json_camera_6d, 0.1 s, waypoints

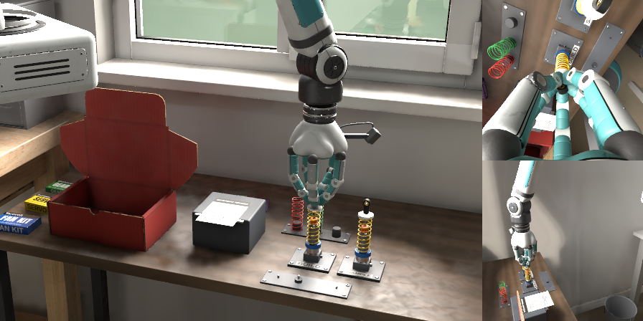R 138 66 1299, 0 93 35, -80 21 -57, 4, tips 0 -9 148, 10 -3 147, 6 8 147, -6 9 147, -10 -4 147. Base. Camera 661, 1 -93 -36
{"arm": {"position": [0.138, 0.066, 1.299], "rotation": [0.605, 0.285, -0.744, -0.796, 0.212, -0.567], "gripper": 0.004, "thumb": [0.000, -0.009, 0.148], "index": [0.010, -0.003, 0.147], "middle": [0.006, 0.008, 0.147], "ring": [-0.006, 0.009, 0.147], "little": [-0.010, -0.004, 0.147]}, "base": [0.000, 0.000, 0.000]}

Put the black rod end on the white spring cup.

{"arm": {"position": [0.136, 0.066, 1.299], "rotation": [0.611, 0.283, -0.739, -0.791, 0.212, -0.573], "gripper": 0.000, "thumb": [0.000, -0.010, 0.147], "index": [0.011, -0.002, 0.147], "middle": [0.005, 0.007, 0.147], "ring": [-0.007, 0.008, 0.147], "little": [-0.011, -0.003, 0.147]}, "base": [0.000, 0.000, 0.000]}
